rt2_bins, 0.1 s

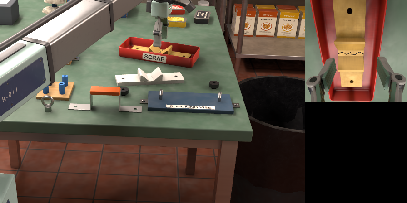R 890 -407 65, 0 0 -100, -97 24 0, 67. Base. Camera -663 -397 653, 89 0 -46, 2 -100 4

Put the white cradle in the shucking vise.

0 112 131 130 128 128 137 76 128 128 128
